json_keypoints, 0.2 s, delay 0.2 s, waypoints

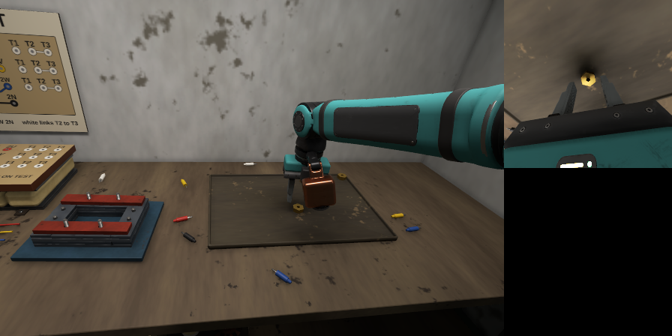R 658 311 52, 0 0 -100, 7 -100 0, 46. Camera 53 405 465, 87 6 -48, 11 -99 7
{"arm": {"points": [657.6, 311.3, 171.8, 655.8, 343.8, 51.7, 660.5, 278.2, 51.9]}}

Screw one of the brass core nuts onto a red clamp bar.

{"arm": {"points": [657.7, 310.8, 149.5, 655.0, 342.9, 29.3, 659.9, 277.3, 29.7]}}
